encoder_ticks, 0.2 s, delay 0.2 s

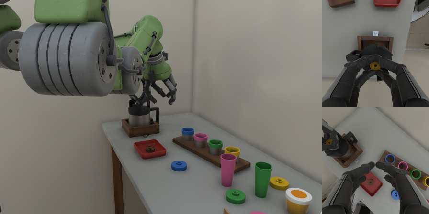R joints -29 -20 86 46 139 106 -111, 543 23 1037, 42 8 -90, 27 -96 4, 1, tips 18 -8 147, 18 9 146, -18 31 147, -18 -31 147. L joints 0 13 64 24 44 -125 15, 600 202 982, 0 0 -100, -88 47 0, 0, tips 19 3 144, 18 -3 145, -18 -2 144, -18 4 145. Torso joints 795. Base. Camera -177 -555 1258, 74 61 -27, 63 -77 0
1715,1817,3026,2570,3627,3251,781,1,18,-8,147,18,9,146,-18,31,147,-18,-31,147,2052,2199,2773,2316,2545,625,2220,0,19,3,144,18,-3,145,-18,-2,144,-18,4,145,795,0,0,2048

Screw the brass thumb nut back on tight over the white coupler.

1715,1816,3027,2571,3627,3251,781,0,18,-9,146,18,8,146,-18,31,147,-18,-31,147,2053,2206,2709,2406,2580,572,1645,0,18,-9,137,18,16,133,-18,16,133,-18,-16,133,795,0,0,2048
